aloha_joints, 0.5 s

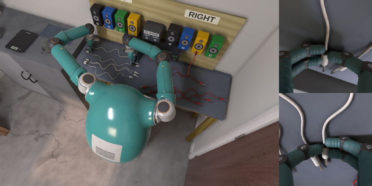R joints 120 11 -86 60 97 -92 76, 492 107 862, -1 -19 -98, 100 -4 0, 5, tips 0 -13 129, 12 7 130, -12 11 131. L joints 105 94 -96 92 92 -76 44, 497 509 861, 0 21 -98, -92 -37 -8, 5, tips 0 11 129, 12 -8 130, -12 -13 131. Torso joints 408. Base. Camera -293 -224 1978, 43 16 -89, 36 -93 1
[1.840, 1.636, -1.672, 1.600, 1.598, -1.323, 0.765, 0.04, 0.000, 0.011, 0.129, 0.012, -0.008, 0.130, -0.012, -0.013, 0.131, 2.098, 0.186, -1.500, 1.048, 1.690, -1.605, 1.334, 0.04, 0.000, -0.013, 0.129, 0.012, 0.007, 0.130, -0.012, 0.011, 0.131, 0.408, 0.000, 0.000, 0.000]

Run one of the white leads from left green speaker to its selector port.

[1.908, 1.701, -1.606, 1.670, 1.604, -1.424, 0.585, 0.00, 0.000, 0.002, 0.124, 0.012, -0.001, 0.127, -0.012, -0.004, 0.127, 2.148, 0.226, -1.465, 1.157, 1.688, -1.636, 1.277, 0.00, 0.000, -0.003, 0.124, 0.012, -0.001, 0.126, -0.012, 0.002, 0.127, 0.408, 0.000, 0.000, 0.000]
